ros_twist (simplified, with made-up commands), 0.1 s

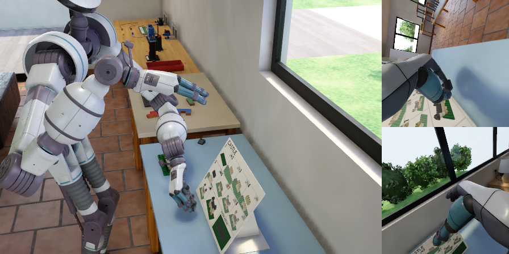R 574 -439 630, 49 63 -60, 85 -52 14, 119, tips 21 -14 152, 30 130 154, 6 130 155. L 565 -274 62, 59 -10 -80, 17 99 0, 13, tips 21 -34 153, 24 -80 155, 9 -54 80. Base. Camera 771 -1631 1135, -13 88 -46, 99 15 0

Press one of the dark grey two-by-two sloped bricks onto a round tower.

right_twist: {linear: {x: 0.000, y: 0.000, z: 0.000}, angular: {x: 0.00, y: 0.00, z: 0.00}}
right_gripper: {position: 0.119}
right_thumb: {thumb_x: 0.000, thumb_y: 0.000, thumb_z: 0.000}
right_index: {index_x: 0.000, index_y: 0.000, index_z: 0.000}
right_middle: {middle_x: 0.000, middle_y: 0.000, middle_z: 0.000}
left_twist: {linear: {x: -0.096, y: 0.221, z: 0.034}, angular: {x: -0.02, y: -0.03, z: -0.47}}
left_gripper: {position: 0.000}
left_thumb: {thumb_x: 0.000, thumb_y: 0.000, thumb_z: 0.000}
left_index: {index_x: 0.000, index_y: 0.000, index_z: 0.000}
left_middle: {middle_x: 0.000, middle_y: 0.000, middle_z: 0.000}
cmd_vel: {linear: {x: 0.000, y: 0.000}, angular: {z: 0.00}}
